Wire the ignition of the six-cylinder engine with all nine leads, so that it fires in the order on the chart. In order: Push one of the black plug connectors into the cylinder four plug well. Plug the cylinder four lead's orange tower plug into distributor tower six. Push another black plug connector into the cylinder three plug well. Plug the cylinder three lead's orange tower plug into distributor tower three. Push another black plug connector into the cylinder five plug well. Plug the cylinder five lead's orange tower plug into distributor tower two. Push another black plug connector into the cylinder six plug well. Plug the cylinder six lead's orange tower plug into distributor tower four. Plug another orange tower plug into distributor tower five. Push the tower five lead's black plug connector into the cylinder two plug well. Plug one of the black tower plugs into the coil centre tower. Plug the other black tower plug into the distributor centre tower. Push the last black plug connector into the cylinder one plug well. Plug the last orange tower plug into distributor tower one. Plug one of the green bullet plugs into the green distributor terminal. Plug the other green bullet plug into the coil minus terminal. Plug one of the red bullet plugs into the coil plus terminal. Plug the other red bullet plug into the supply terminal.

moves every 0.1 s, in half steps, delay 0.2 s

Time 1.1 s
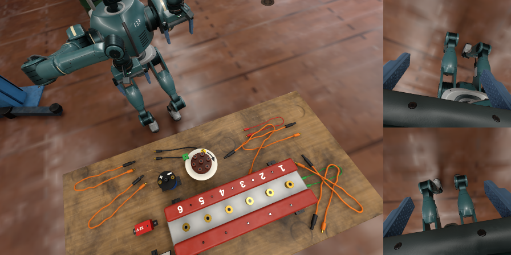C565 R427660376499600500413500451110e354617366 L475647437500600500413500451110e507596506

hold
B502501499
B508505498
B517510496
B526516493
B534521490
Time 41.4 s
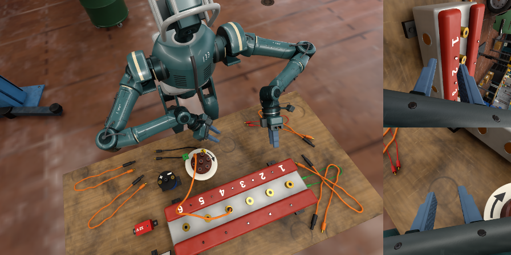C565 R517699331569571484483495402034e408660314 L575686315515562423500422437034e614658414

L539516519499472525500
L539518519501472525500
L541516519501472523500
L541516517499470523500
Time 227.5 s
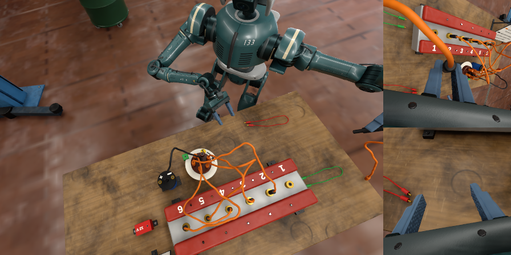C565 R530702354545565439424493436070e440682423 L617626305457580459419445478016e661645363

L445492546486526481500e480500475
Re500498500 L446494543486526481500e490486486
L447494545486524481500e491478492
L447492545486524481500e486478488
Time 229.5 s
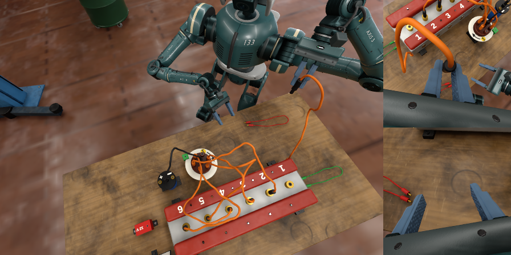C565 R530702354545565439424493436070e440681423 L574621340471582450414500550016e644625350

R529500535501500502500 L462492518500484500500e467456493
R542500548499500502510 L442490528500476500500e449430499
R550500554499500502500 L425488535500470500500e434408510
R545500551499500502500 L418488539500468500500e428398526
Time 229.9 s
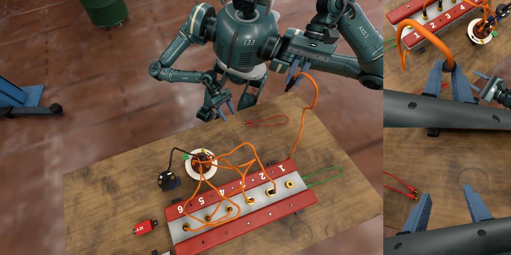C565 R534702359545565439424492436046e442683422 L569619342476582448409500542016e640620349

R534498536499500502500 L418486539500466500500e425396542
R520500519 L422486538500466500500e417410542
R509500508 L426488537500470500500e412430533
L433490533500474500500e416448527
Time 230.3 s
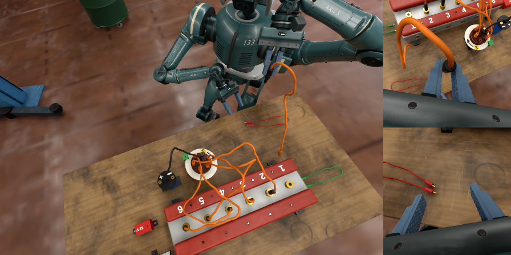C565 R543702368544565438424490436070e448687418 L551617351489582444402500519016e625599354

L453492523501480502500
L472496512501488502500
L489498505
hold
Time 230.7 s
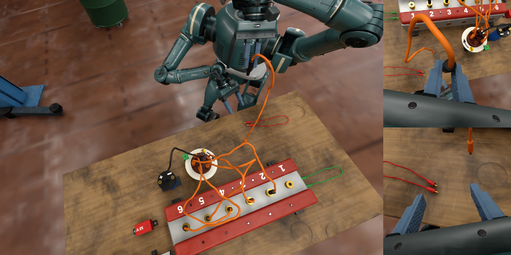C565 R543702369544565438424490436070e449687417 L539615357499583444400500501016e608587360

hold
hold
hold
hold
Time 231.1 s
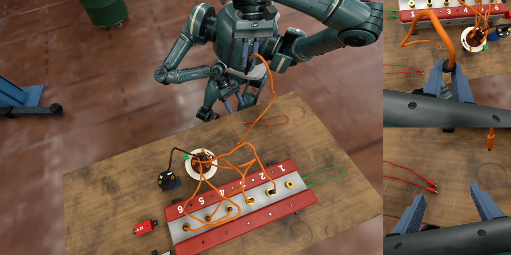C565 R543702369544565438424490436070e449687417 L538615357499583444400500501016e606586361

hold
hold
hold
hold
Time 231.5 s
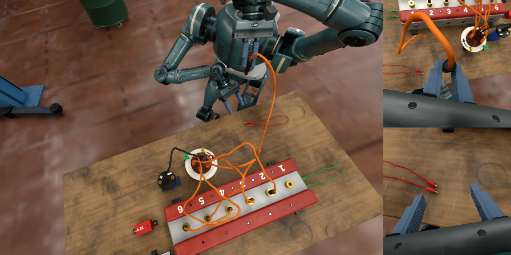C565 R543702369544565438424490436070e449687417 L538615357499583444400500501016e606586361

hold
hold
hold
hold
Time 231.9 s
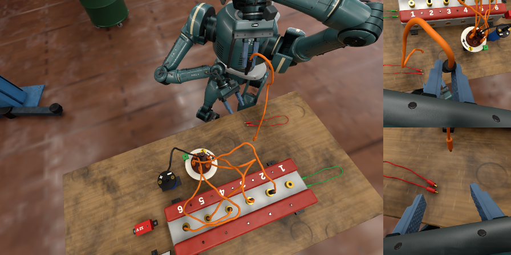C565 R543702369544565438424490436070e449687417 L538615357499583444400500501016e606586361

hold
hold
hold
hold
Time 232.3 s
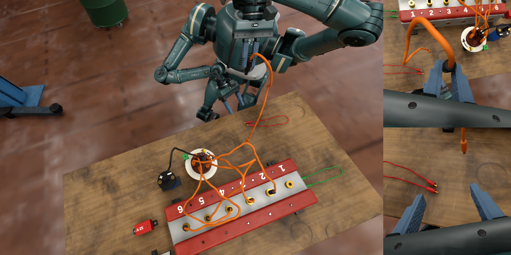C565 R543702369544565438424490436070e449687417 L538615357499583444400500501016e606586361

hold
hold
hold
hold
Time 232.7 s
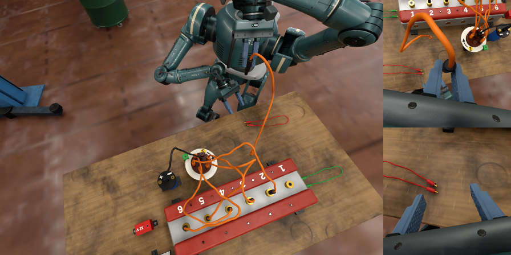C565 R543702369544565438424490436070e449687417 L538615357499583444400500501016e606586361

hold
hold
hold
hold
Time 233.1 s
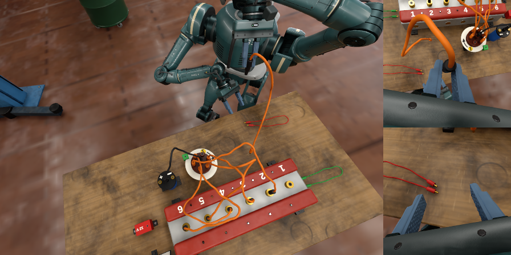C565 R543702369544565438424490436070e449687417 L538615357499583444400500501016e606586361

hold
hold
hold
hold
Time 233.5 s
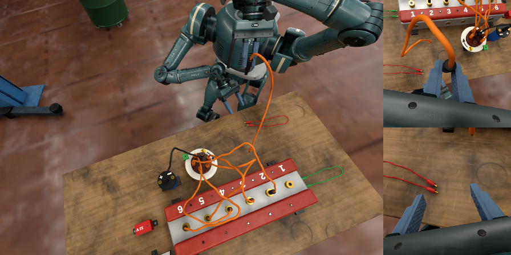C565 R543702369544565438424490436070e449687417 L538615357499583444400500501016e606586361

hold
hold
hold
hold
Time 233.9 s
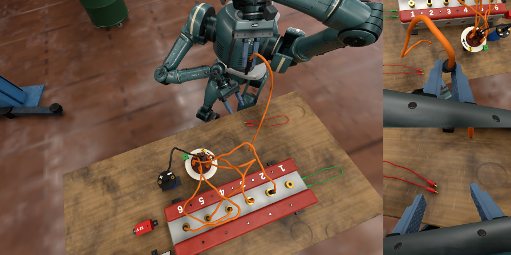C565 R543702369544565438424490436070e449687417 L538615357499583444400500501016e606586361

hold
hold
hold
hold
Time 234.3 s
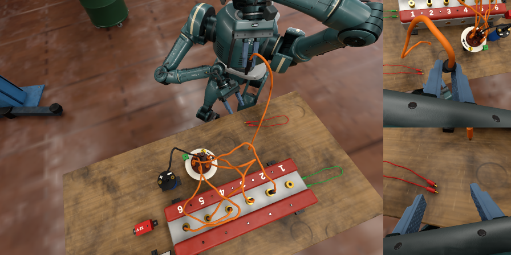C565 R543702369544565438424490436070e449687417 L538615357499583444400500501016e606586361

hold
hold
hold
hold
